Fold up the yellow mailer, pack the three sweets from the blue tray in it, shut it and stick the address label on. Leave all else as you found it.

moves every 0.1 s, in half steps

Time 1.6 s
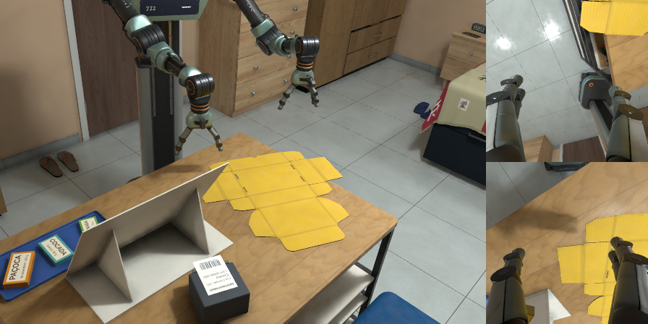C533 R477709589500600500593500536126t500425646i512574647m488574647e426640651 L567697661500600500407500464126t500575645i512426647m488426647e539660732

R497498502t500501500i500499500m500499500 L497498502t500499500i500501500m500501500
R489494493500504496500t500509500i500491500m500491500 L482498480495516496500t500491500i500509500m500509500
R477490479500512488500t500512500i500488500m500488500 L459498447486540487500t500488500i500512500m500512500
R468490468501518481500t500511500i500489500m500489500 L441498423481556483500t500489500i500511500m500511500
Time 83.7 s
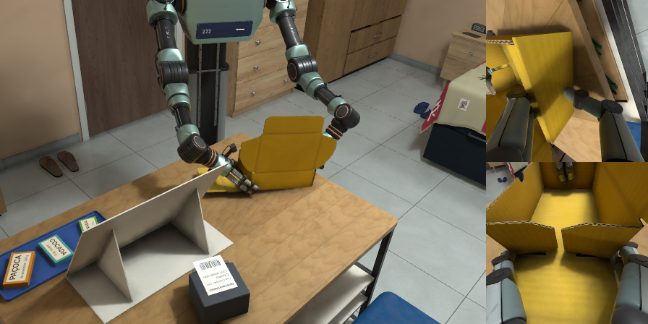C533 R517727577574561528536499407126t500413639i512578644m488571645e451663630 L572728596445577468579561512003t500504638i512484645m488484646e570671685

Ri500499500 L497542506
Rt500508504i500498501m500495502 L497548506
L498552508
Rt500509505i500495502m500492502
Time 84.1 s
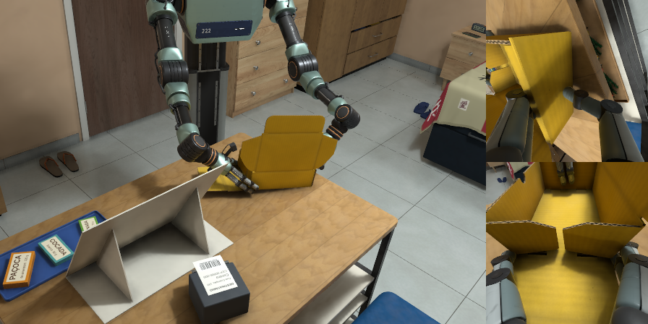C533 R517727577574561528536499407126t500414639i512579644m488573645e451662630 L572728596445577467578561511002t500502637i512483645m488484646e571670684

Rt500510506i500490504m500489503
Rt500510505 L495550507t500486493
Ri500493503
Rt500509504i500496501m500492502 L495548507
Ri500497501 L495534507
Rm500493502 L495518507
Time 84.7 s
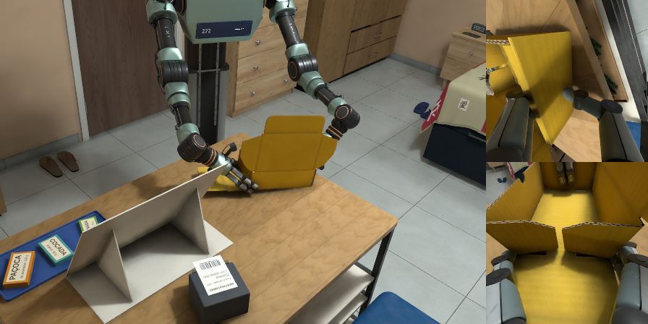C533 R517727577574561528536499407126t500413639i512576645m488571645e451662630 L572728596445577468579561512002t500502637i512483645m488484646e571670685

Rt500508505i500499501 L495504507
Rm500495502 L495492507
Rt500509505i500501500 L497490506
Lt500482491i500523489m500526488
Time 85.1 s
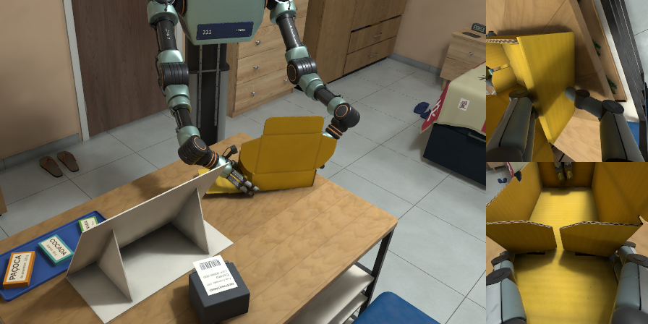C533 R518728576574561529536500407126t500412639i512576645m488570646e451663631 L572727596446578469579560513002t500506638i512486646m488487646e570673686

Rt500509504i500502499m500495501
Rt500508504m500495501
Lt500485493i500517493m500519492
Rm500496501 Lt500495498i500506498m500506498
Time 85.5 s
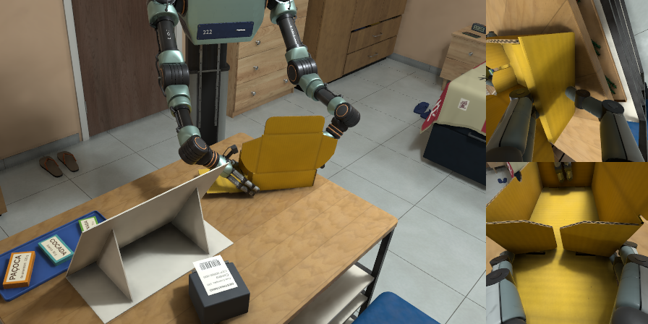C533 R518728577574561529536500407126t500412638i512578644m488570646e451664631 L572727596446578468579560513002t500506639i512486646m488487647e570673687

Lt500501500i500499500m500499500
Lt500502500i500498500m500498500
Lt500502501i500497500m500497500
Rm500497501 Lt500503500i500497499m500497499
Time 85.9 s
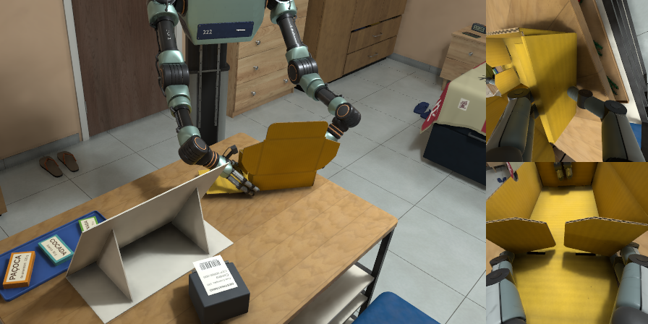C533 R518729577574561528536499407126t500412638i512579644m488570645e451664631 L572727596444577469578562512009t500509639i512482647m488483647e570672686

Rt500509505m500496501 Lt500512504i500494500m500491499
Lt500517506i500493500m500491499
Rt500510505i500498501m500495502 Lt500519506i500494500m500492499
Rt500507503i500498501m500501501 Lt500516505i500496500m500498500
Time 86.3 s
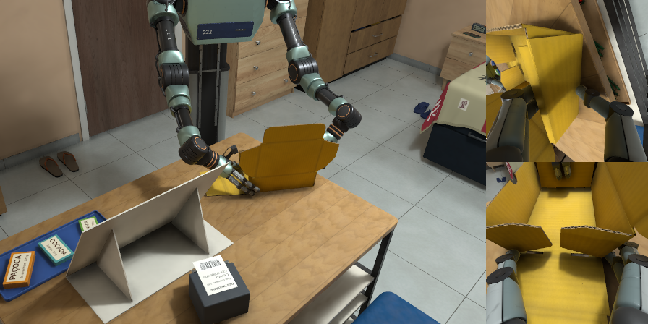C533 R518729576574561528536499407126t500420642i512578644m488567646e451664631 L571727596443576469577563512033t500524644i512474647m488474646e570672686

Rt500504502i500497502m500507500 Lt500508502m500499500
Rm500508499 Lt500497500i500506499m500505500
Rm500506499 L502504503t500487496i500512497m500510497
Lt500480493i500518495m500516496
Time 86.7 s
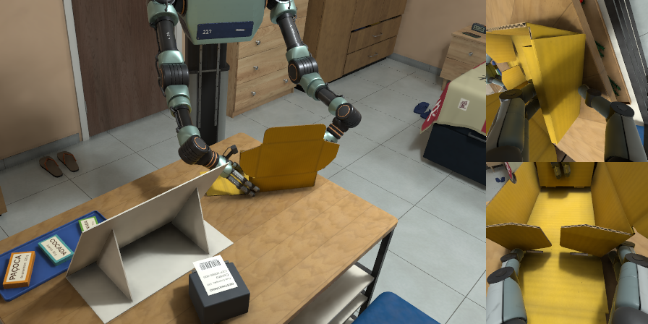C533 R518729576574561527535499406126t500423644i512576646m488574646e451664631 L571726596443576469577563512035t500526645i512473647m488474647e570672686

Lt500483494i500514496m500513496
Lt500488497i500511498m500510498
Lt500494499i500507499m500505499
Lt500500501i500502500m500501500
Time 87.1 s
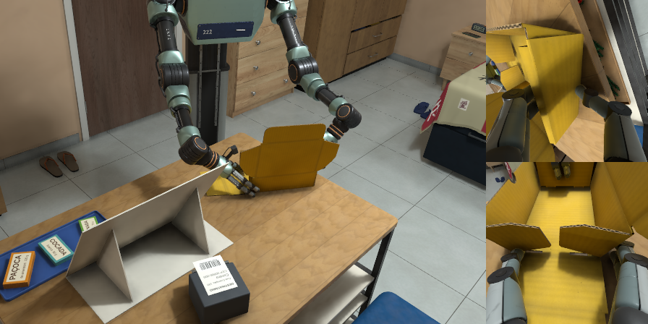C533 R518729576574561527535499406126t500423644i512575646m488575646e451664631 L571727597443576469577563512026t500521644i512478646m488478646e570672686

L500498504t500501500i500501500m500500501
L497494502502498492500
L488490500505498484500m500501500
L483486498507496480500i500502499
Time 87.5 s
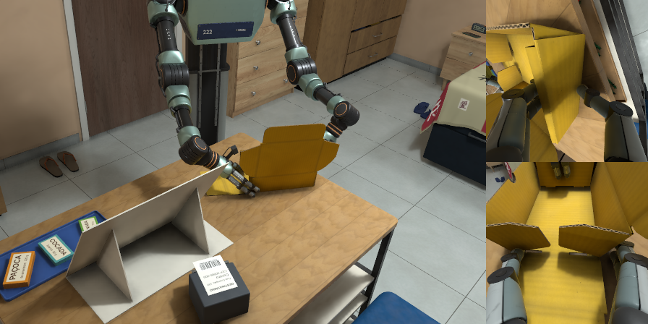C533 R518729576574561527535499406126t500423644i512575646m488575646e451664631 L571726596448580470580558513030t500524645i512476647m488477647e568674687

L481486499506496478500t500499500i500501500m500500499
L482484496506496478500t500499500
L482486496508496477500t500499500
R500496504 L487488498505496484500t500499500
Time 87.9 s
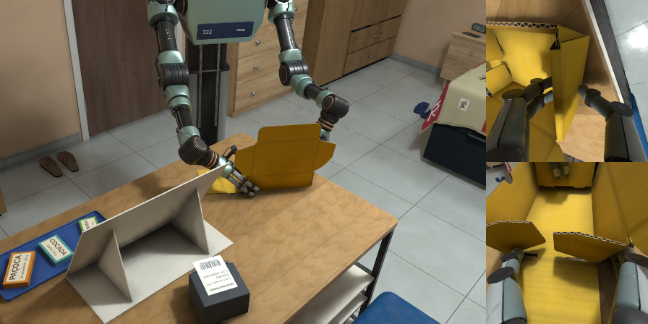C533 R518729576574561527535499406126t500423644i512575646m488575646e451664631 L568724596461588472587545518032t500525645i512476647m488476646e561676686

Rt500500501
Lt500498499
hold
hold
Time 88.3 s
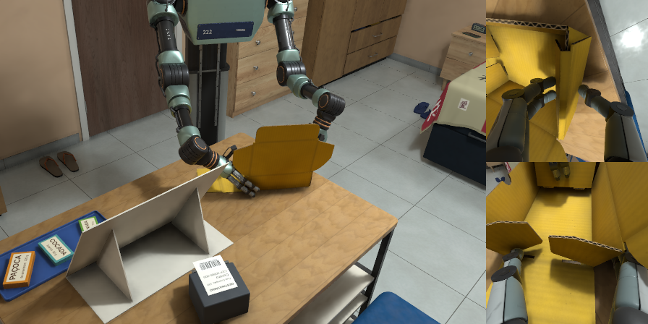C533 R518729576574561527535499406126t500423645i512575646m488575646e451664631 L567723595466590473589540520032t500525645i512476647m488476646e559676686

Rt500501500 Lt500496499m500501500
L498498501501502497500t500491498i500505499m500506499
L498504501503504489500t500480493i500514496m500514496
L497510499505506481500t500470486i500523491m500523492
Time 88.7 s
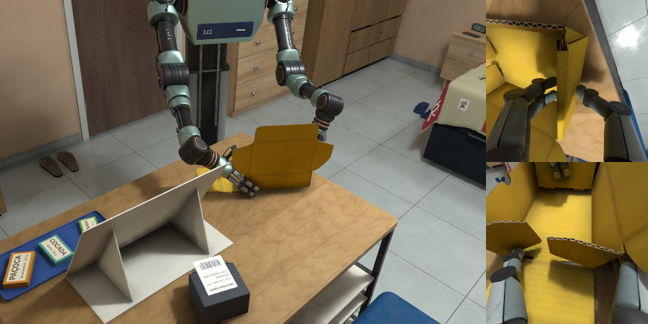C533 R518729576574561527535499406126t500423645i512575646m488575646e451664631 L567724595470592475592535519023t500520644i512479646m488480645e558676685

L497512499506508478500t500470484i500524490m500524490
L497508499505506481500t500470484i500524490m500524490
L504508502m500522491
L506510503501502497500i500522492
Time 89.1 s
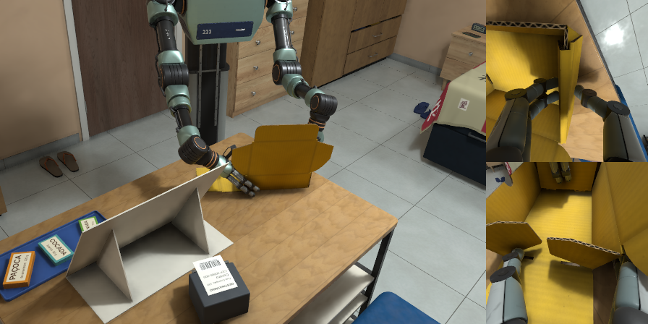C533 R518728576574561527535499406126t500424645i512575646m488575646e451664631 L567725595478595478595526516018t500517643i512482645m488483644e555675683

L510510506499502503500m500521493
L512510505
L507512505501500502500
Lt500473485i500523491m500523491
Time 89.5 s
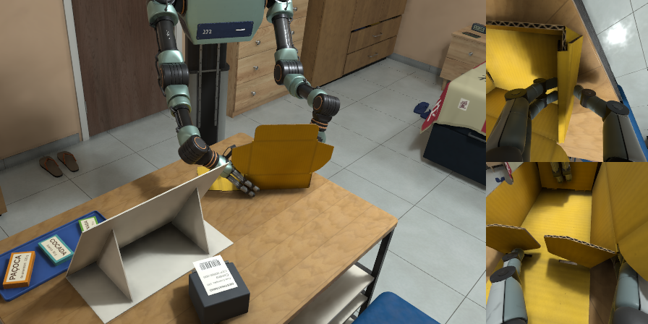C533 R518729576574561527535499406126t500424645i512575646m488575646e451664631 L568725595476594477595528515018t500517643i512481645m488482645e556675683

hold
hold
L506508506499502507500
L507506508498504517500
L508502507497504523500
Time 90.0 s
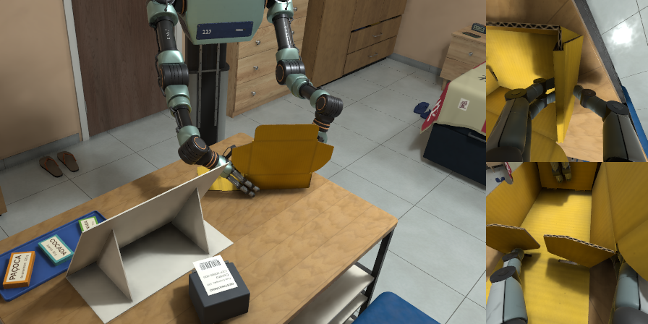C533 R518729576574561527535499406126t500424645i512575646m488575646e451664631 L568725595470592477593534513018t500516643i512481645m488482645e559674684

L508500507497504523500
L506498506495504524500
L503496505495502519500
L498496504500498500500t500475487i500525489m500526489
